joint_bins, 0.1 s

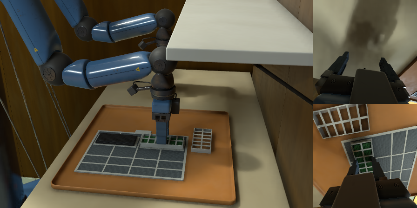R joints 20 16 90 0 -106 -8, 507 -371 35, 0 0 -100, -21 -98 0, 41. L joints -19 24 82 0 -106 19, 549 55 58, 0 0 -100, 0 -100 0, 94. Torso joints 680. Base. Camera 428 -1269 546, 6 91 -42, 100 -7 0

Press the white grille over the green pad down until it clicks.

128 128 124 128 131 128 110 128 129 126 128 129 128 255 128 128 128 128
